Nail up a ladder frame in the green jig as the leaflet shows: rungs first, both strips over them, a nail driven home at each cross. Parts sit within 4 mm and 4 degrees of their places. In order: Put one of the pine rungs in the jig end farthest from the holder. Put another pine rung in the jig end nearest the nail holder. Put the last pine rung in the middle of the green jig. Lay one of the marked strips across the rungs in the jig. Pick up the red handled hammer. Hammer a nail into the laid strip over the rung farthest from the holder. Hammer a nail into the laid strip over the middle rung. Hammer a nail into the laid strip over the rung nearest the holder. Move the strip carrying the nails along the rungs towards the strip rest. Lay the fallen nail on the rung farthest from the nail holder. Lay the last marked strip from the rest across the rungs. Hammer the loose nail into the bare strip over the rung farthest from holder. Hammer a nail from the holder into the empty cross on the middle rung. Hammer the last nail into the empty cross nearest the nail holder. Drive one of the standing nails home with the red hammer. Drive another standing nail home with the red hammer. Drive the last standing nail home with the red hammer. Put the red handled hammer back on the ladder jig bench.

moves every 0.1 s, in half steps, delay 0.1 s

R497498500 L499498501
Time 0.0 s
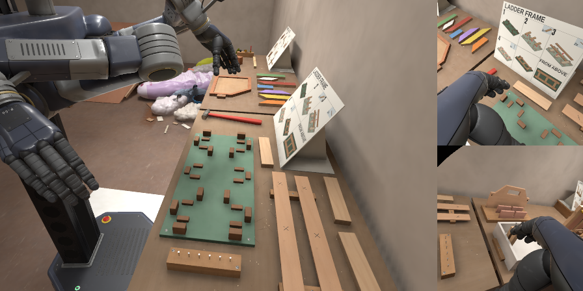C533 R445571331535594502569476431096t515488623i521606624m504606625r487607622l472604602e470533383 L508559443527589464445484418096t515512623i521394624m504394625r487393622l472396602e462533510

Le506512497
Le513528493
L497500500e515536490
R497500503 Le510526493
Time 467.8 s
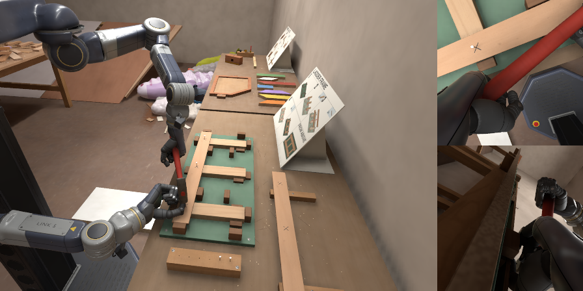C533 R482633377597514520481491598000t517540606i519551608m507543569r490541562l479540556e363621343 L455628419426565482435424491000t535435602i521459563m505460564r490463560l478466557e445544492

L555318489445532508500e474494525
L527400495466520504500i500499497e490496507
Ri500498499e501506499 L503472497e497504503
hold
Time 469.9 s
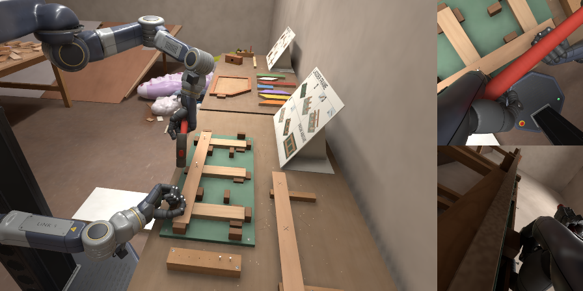C533 R482633377597514520481491598000t517540607i519551608m506543572r490541564l478540558e363621343 L462605417421557479439422517000t535435602i520458564m505460564r490463560l477466557e441542496

L476566502518488493500e514504486
L534386494465520502500l500493490e468486530
L559308493442536508500m501499498e465486533
L539362493455526504500m501499498r500493492e483494515
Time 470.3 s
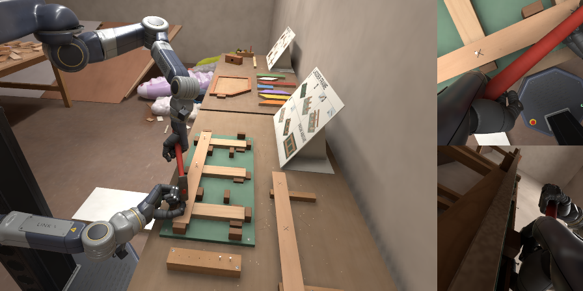C533 R482633377597514520481491598000t517540606i519551608m506543572r490541564l478540558e363621343 L459618418423561480437422501000t535435602i520458564m505459564r490463560l478466557e442542494

L511450497i501499497
L499490499494502500500
hold
L499498499
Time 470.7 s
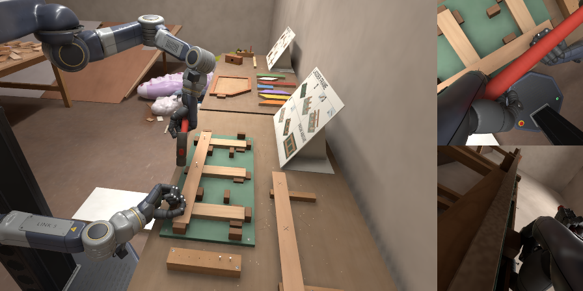C533 R482633377597514520481491598000t517540606i519551608m506543572r490541564l478540558e363621343 L464600417419555478441423523000t535435602i521458564m506459564r490463560l478466557e441541496

hold
L499502499500500500500i500499497m500499498
L499504499501500499500r499493492
Ll500493490
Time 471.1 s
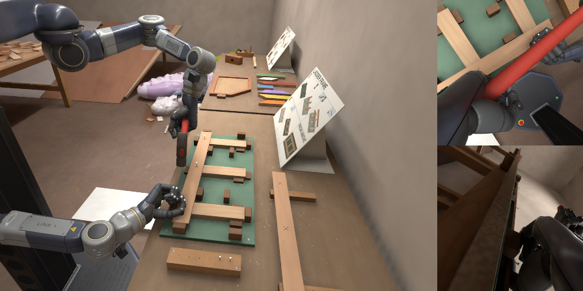C533 R482633377597514520481491598000t517540606i519551608m506543572r490541564l478540558e363621343 L464601417419555479442422522000t535435602i521458564m506459564r491463560l478466557e441541495

hold
hold
L468590505527482492500
L435684510555464486500e524508478
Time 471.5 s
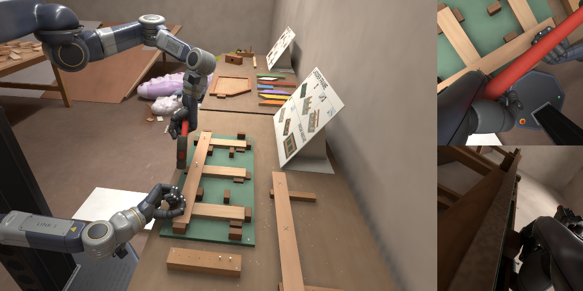C533 R482633377597514520481491598000t517540606i519552608m506543572r490541564l478540558e363621343 L463604417420557480440422518000t535435602i521458564m506460564r490463560l478466557e441541495

L434672509549468486500e537512461
L493508499500498494500i500499497e499496499
L547356495458528507500m499499498e465484533
L559314493446538510500r499493492e472486526
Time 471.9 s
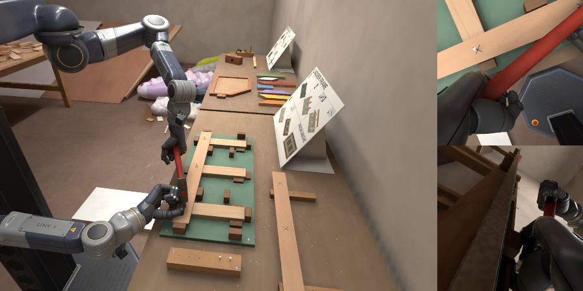C533 R482633377597514520481491598000t517540606i519551608m506543572r490541564l478540558e363621343 L457621419425563481436423497000t535435602i521458564m506459564r490463560l478466557e445542492

L532386492463524504500i499499497
L507464496
hold
Li500499497r499493492
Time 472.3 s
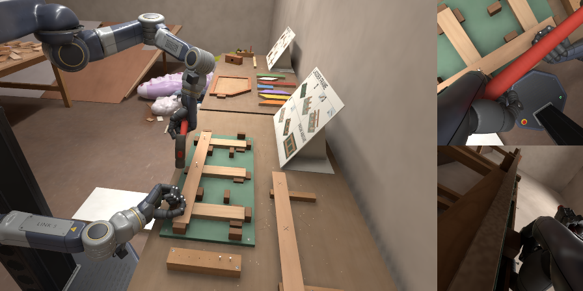C533 R482633377597514520481491598000t517540607i519551608m506543572r490541564l478540558e363621343 L463601417420556481441422521000t535435602i520458564m505459564r490463560l478466557e441540495

Lm500500498
Ri500499500m500500499
Lm501500498
Li501499497
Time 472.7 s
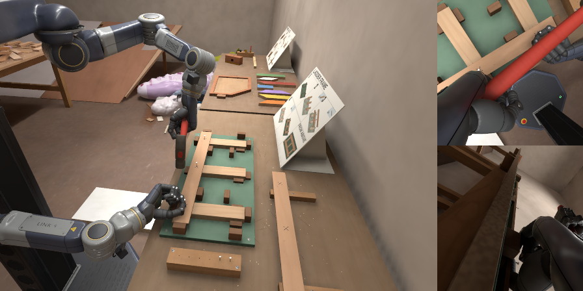C533 R482633377597514520481491598000t517540607i519551608m506543571r490541564l478540558e363621343 L463601417419556481441422521000t535435602i520458564m505460564r490463560l478466557e441540495

Rm500500499
Lm500499498
hold
Rm500500499
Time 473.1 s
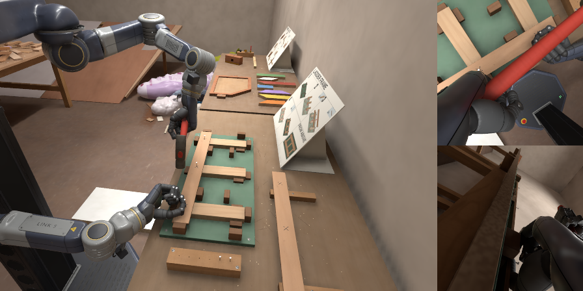C533 R482633377597514520481491598000t517540607i519551608m506543570r490541564l478540558e363621343 L463601417419556481441422521000t535435602i521458564m506460564r490463560l478466557e441540495

hold
Ll500494489
Rm500500499
hold
Ll500493490
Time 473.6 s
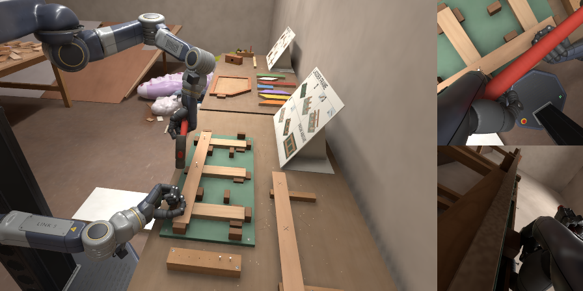C533 R482633377597514520481491598000t517540607i519551608m506543569r490541564l478540558e363621343 L463601417419556481441422521000t535435602i521458564m506460564r490463560l478466557e441540495

Li500498497
R499500499501500499500m499499499r499499499l501499499
R499500499501500496500
R499500499501500493500m499499499 Li500499497r500493493
R499500499501500493500m500499499r500499499l500500499
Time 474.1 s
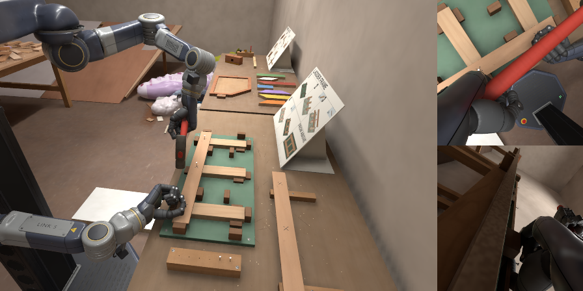C533 R482633377597513520481491598000t517540607i519551608m506543568r490540563l479539557e363621343 L463601417419556481441422521000t535435602i521458564m506460564r490463560l478466557e441540495

R499500499501500496500m500499499
Rm500499499r500499499
Rm500499498r500500499l501499499
Rr500500499 Lm499499498
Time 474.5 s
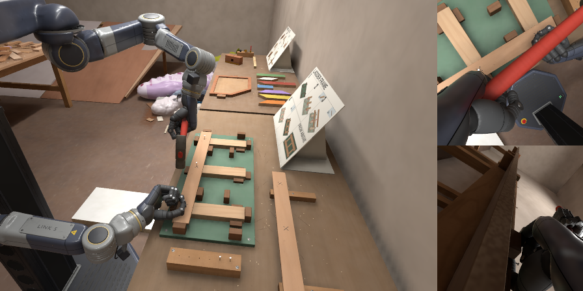C533 R482633377597510520481491598000t517540607i519551608m506542567r490539562l478539556e363621343 L463601417419556481441422521000t535435602i521458564m506460564r491463560l478466557e441540495

Rr500500499 Lr499493492
Rm500499499r500499499l501500499
Rm500499499 Lm500499498
R499500499499500501500m500499499r500500499
R497498500497500506500r500500498 Li499499497
R500498500495500509500
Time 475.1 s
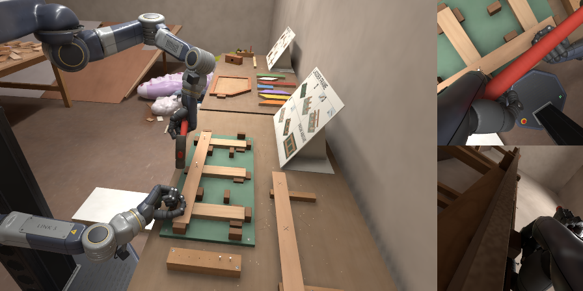C533 R482633377597511520481491598000t517540607i519551608m506540564r490538560l479538554e363621343 L463601417419556481441422521000t535435602i521458564m505460564r490463560l478466557e441540495

R500498500495500509500 Li500499497
R499498499496500507500
hold
Lm501499498
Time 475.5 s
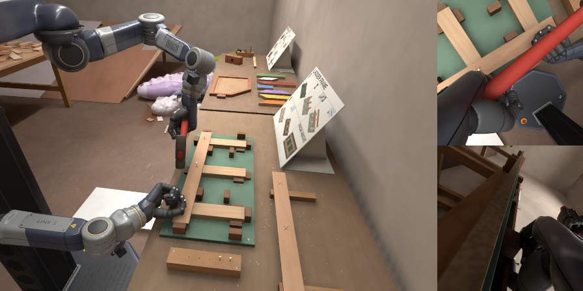C533 R482633377596518520481493598000t517540607i519551608m506540564r490538559l479538554e363621343 L463601417419556481441422521000t535435602i520458564m505460564r490463560l478466557e441540495

hold
hold
L506490497493500499500l500493491
L510484496490500502500
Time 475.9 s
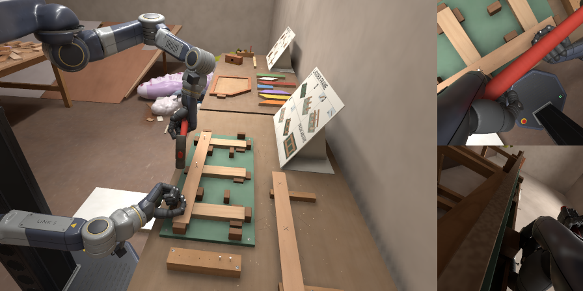C533 R482633377596518520481493598000t517540607i519551608m506540564r490538559l479538554e363621343 L463601417419556481441422521000t535435602i520458564m506460564r490463560l478466557e441540495

L507486496
hold
Lm499498498
hold
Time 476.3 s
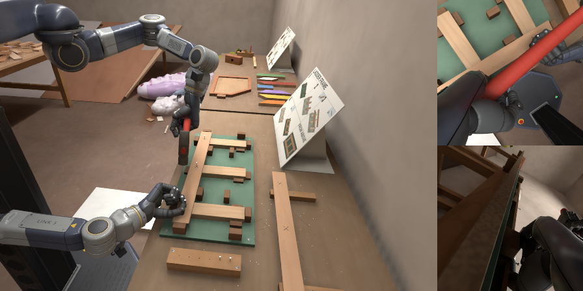C533 R482633377596518520481493598000t517540607i519551608m506540564r490538559l479538554e363621343 L465599417418554479442422523000t535435602i520458564m505459564r490463560l478466557e442540495

hold
L468598505528480491500m500499498e503500497
L437698511559462484500e526506473
L445656511548472488500l500493490
L506470497490504496500i501499497
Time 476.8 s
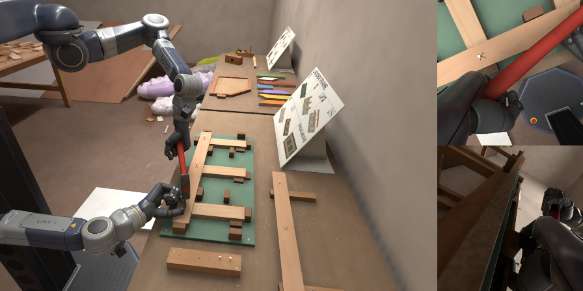C533 R482634377596518519481493598000t517540607i519551608m506540564r490538559l479538554e363621343 L457626419425563483437423491000t535435602i520458563m505459564r490463560l478466558e445541492

L554328490446530507500e464486535
L552330489446530507500e479490519
L521416495470516502500i500499497r499493492
hold
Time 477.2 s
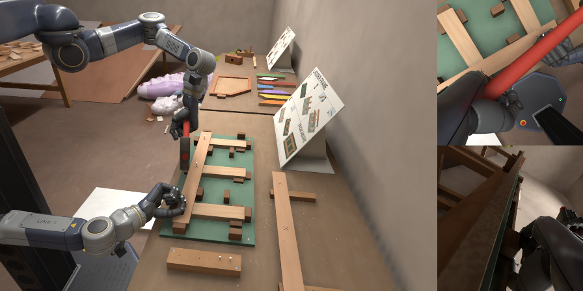C533 R482633377596518520481493598000t517540607i519551608m506540564r490538559l479538554e363621343 L465600417420556479441422521000t535435602i521458564m505459564r490463560l478466557e442539494

L499496499
Lm501499498
hold
hold
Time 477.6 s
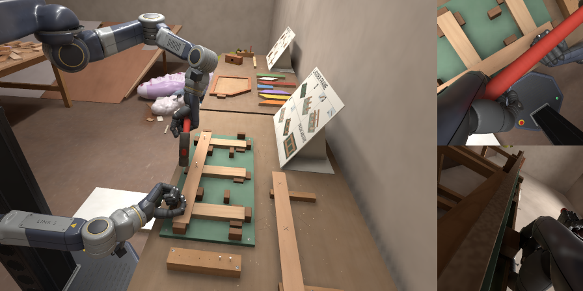C533 R482633377596518520481493598000t517540607i519551608m506540564r490538559l479538554e363621343 L465599417419555479441422522000t535435602i521458564m506459564r490463560l478466557e442540495

R499500499499500499500 Lm500500498
R497500500496500499500
R497500500493500499500
R497500500493500499500
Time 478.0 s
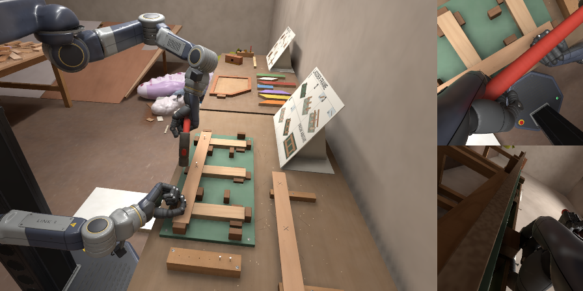C533 R482633377597518519481496598000t517540607i519551608m506540564r490538559l479538554e363621343 L465599417419555479441422522000t535435602i521458564m506460564r490463560l478466557e442540495

Li499499497
hold
hold
L497504497m499499498
L496510496497500497500
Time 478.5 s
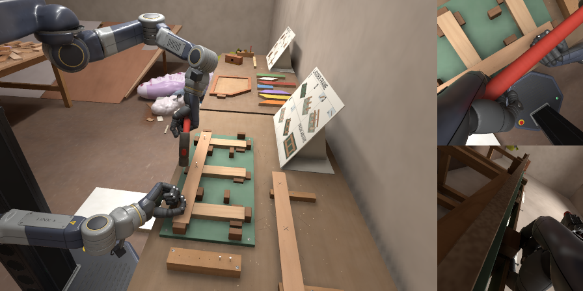C533 R482633377597518519481498598000t517540607i519551608m506540564r490538559l479538554e363621343 L465599417419555479441422522000t535435602i520458564m506460564r490463560l478466557e442540495

hold
Li501499497
L499498499497500497500
hold
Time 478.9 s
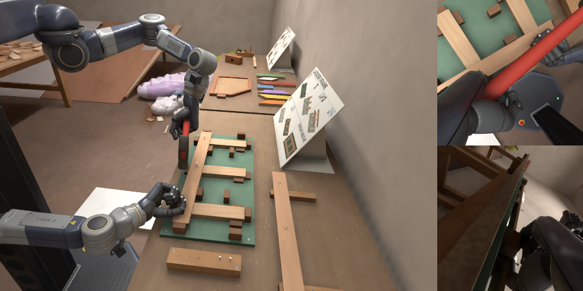C533 R482634377597518519481498598000t517540607i519551608m506540564r490538559l479538554e363621343 L465601416419555479441422522000t535435602i520458564m505460564r490463560l478466557e442540494

Li500499496m500499497
Lm501499497
L493512502501496496500
L468592508527480492500e503498497
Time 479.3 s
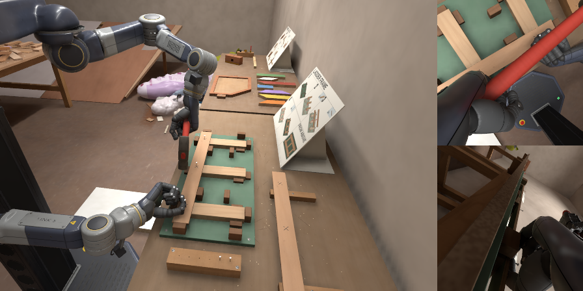C533 R482634377597518519481498598000t517540607i519551608m506540564r490538559l479538554e363621343 L465602416419555479441422521000t535435602i521458564m506460564r490463560l478466557e442540494

L438678513553466487500m500499498e525506477
L441658513548470488500r499493493e533510468
L499490499496500496500l499494490e490496510
L552342492452528507500r499493493e463486536
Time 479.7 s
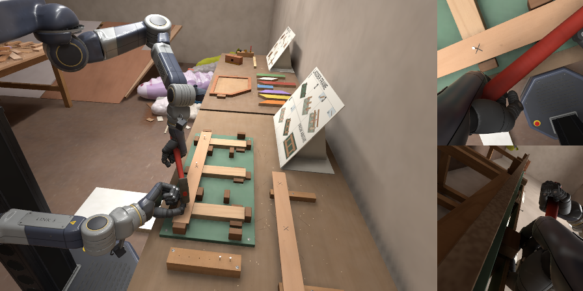C533 R482634377597518519481498598000t518540607i519552608m506540564r490538559l479538554e363621343 L455628419426565482436424489000t535435602i521459563m506460564r490463560l478466558e446541490

R499498501 L558324489445534508500i500498497e474492525
L527402492466520504500l500493490
L504472496
hold
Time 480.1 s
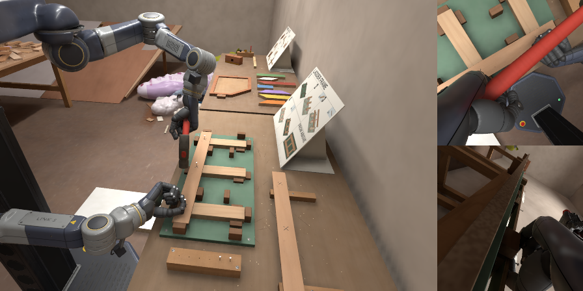C533 R482634377597518519481498598000t518540607i519551608m506540564r490538559l479538554e363621343 L464601417420556479440422521000t535435602i521458564m506460564r490463560l478466557e441539495

hold
L497498500500500500500
Lm499499498
L499498499
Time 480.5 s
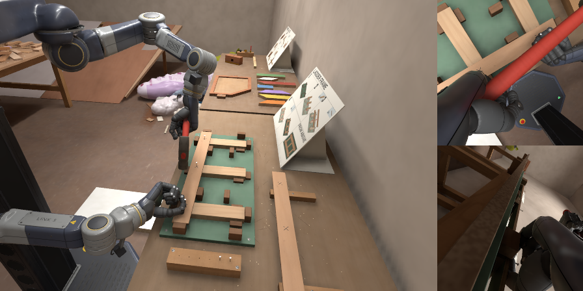C533 R482633377597518519481498598000t518540607i519551608m506540564r490538559l479538554e363621343 L464601417419555480441421520000t535435602i521458564m506460564r490463560l478466557e442539494

hold
hold
hold
Ll500493490
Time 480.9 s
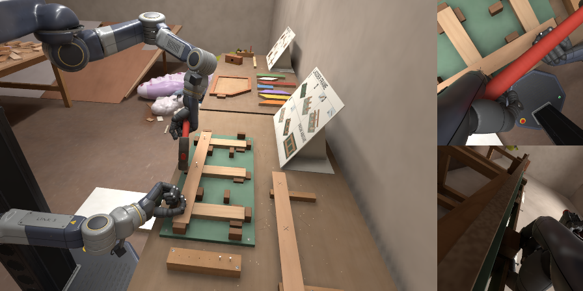C533 R482633377597518519481498598000t518540607i519551608m506540564r490538559l479538554e363621343 L464601417419555480442421520000t535435602i521458564m505460564r490463560l478466557e442539494

L501496499497502494500
L507494501501506490500m500498499
L510492504504508487500
R497500497 L509494505503508489500m501498498
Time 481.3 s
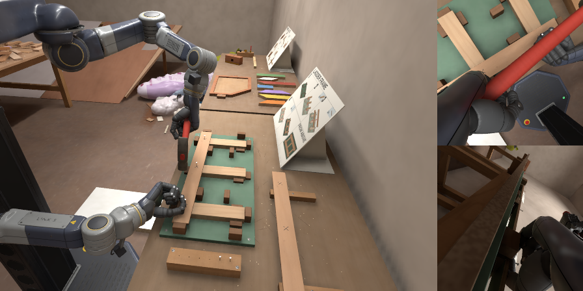C533 R482633377597518519481498598000t518540607i519551608m506540564r490538559l479538554e363621343 L466601418421559483439423520000t535435602i521458564m505459564r490463560l478466557e442538494

L506496503500506492500m501499498r500493492
hold
Lm500499498
L499496499497500497500
hold
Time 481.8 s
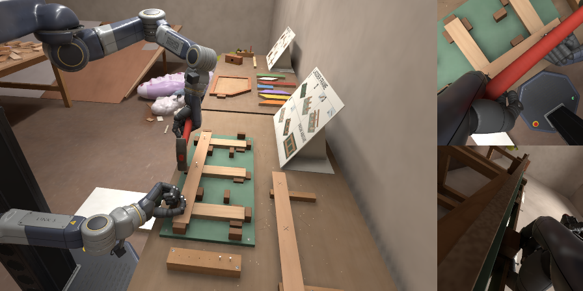C533 R482633377597518519481498598000t518540607i519551608m506540564r490538559l479538554e363621343 L467601419423562488437425520000t535435602i521458564m506459564r491463560l478466557e443536493

hold
L497500497492500500500r499493492
L497502497487500502500i501499497
L499500499489500500500
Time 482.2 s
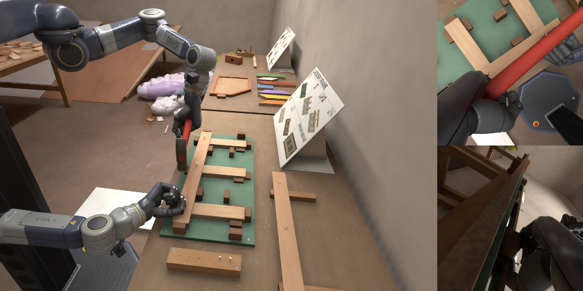C533 R482634377597518519481498598000t518540607i519551608m506540564r490538559l479538554e363621343 L467601418422562487437425520000t535435602i521458564m506459564r490463560l478466557e443537493

hold
L499496499496500499500
Lm499500497l500493490
Li500499497
hold
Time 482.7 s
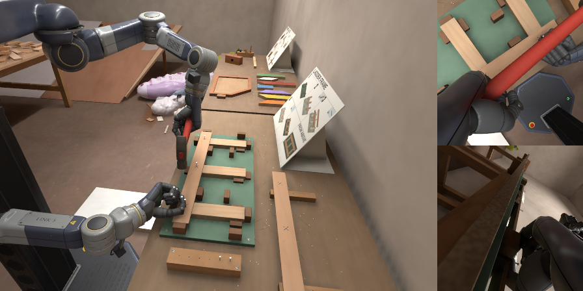C533 R482634377597518519481498598000t518540607i519551608m506540564r490538559l479538554e363621343 L467601418422560485438425523000t535435602i521458564m505460564r490463560l478466557e443538494

L499498499500500500500m500499498
Li499498497
hold
hold
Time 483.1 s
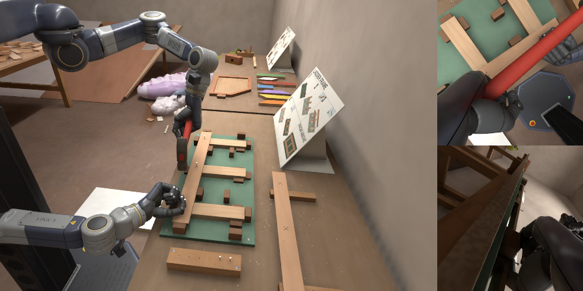C533 R482634377597518519481498598000t518540607i519551608m506540564r490538559l479538554e363621343 L467601418421560486439424522000t535435602i520458564m505460564r490463560l478466557e443538493

Ri500499500 Li500499497
Ri500499500 L484530499503492497500
Ri500500499 L445626503524468498500e499522504
L412704505542448499500e517538488
L456588502516476498500i501499497m500498499e503518500
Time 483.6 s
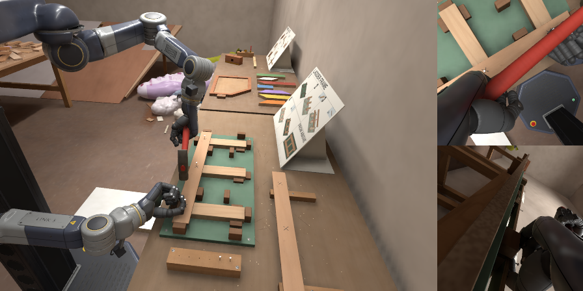C533 R482634377597518519481498598000t518540607i519551608m506540564r490538559l479538554e363621343 L462614419423562483437423507000t535435602i520458564m505460564r490463560l478466557e443540493

Ri500499500 L542388496472526495500e476480522
L581306497457548495500r499493492e482464513
L549368495467534497500i500499497
L511456497486512497500
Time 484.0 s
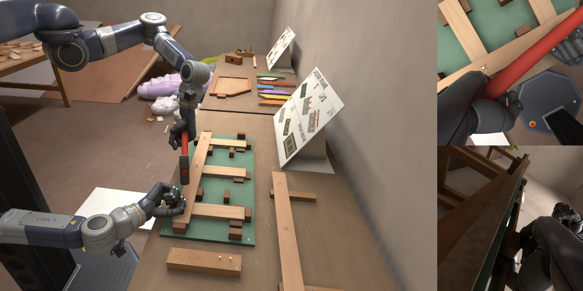C533 R482634377597518519481498598000t518540607i519552608m506540564r490538559l479538554e363621343 L465606419422561484437424516000t535435602i521458564m505459564r490463560l478466557e443539494

Lm501499498
hold
hold
Lm500500497
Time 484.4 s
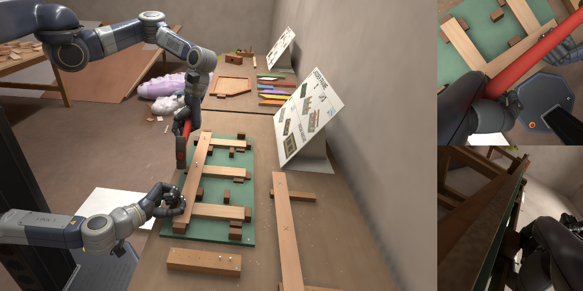C533 R482634377597518519481498598000t518540607i519552608m506540564r490538559l479538554e363621343 L467601418422560485438425523000t535435602i521458564m506459564r490463560l478466557e442538494

R499496499 L501494499
R499492499 L503486497493502499500
R499490499 L504484496
R497490500
R497494500501500501500 L499494499
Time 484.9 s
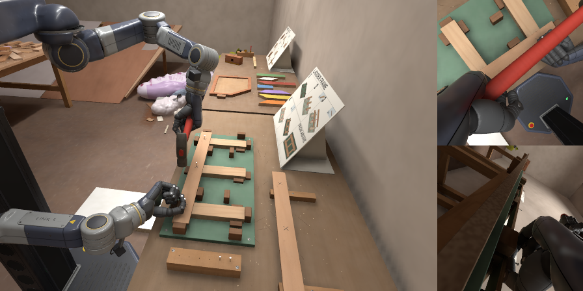C533 R482632377597518519481498598000t518540607i519552609m506540564r490538559l479538554e363621343 L468600418421560485438425524000t535435602i521458564m506460564r490463560l478466557e443538493

R499500499
R499506499
R499508499
R499506499
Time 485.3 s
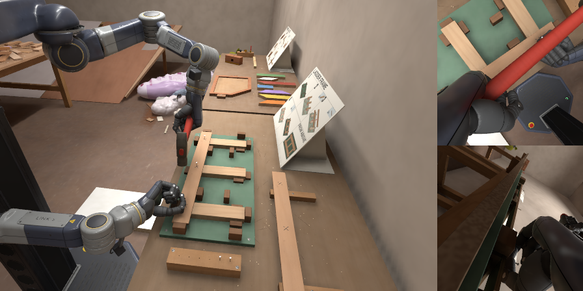C533 R482632377596519519481498598000t518540607i519552609m506540564r490538559l479538554e363621343 L468599418421560485438425524000t535435602i521458564m506460564r490463560l478466557e443538493

Lm499499498
R499500499
hold
Lm500499498
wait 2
L455610501520472500500i499499497e497518506
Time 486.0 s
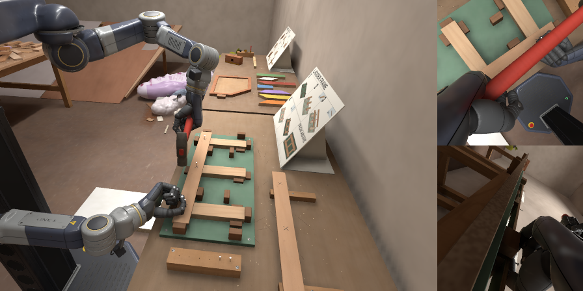C533 R482633377596519519481497598000t518540607i519552609m506540564r490538559l479538554e363621342 L468599418421560485438425524000t535435602i521458564m505460564r490463560l478466557e443538493

L412720505547446500500e515540490
R497500500 L444620504524472501500e510524493
L535404495474522495500i500499497e482484516
R499500499501500499500 L578308497455546493500e482466513
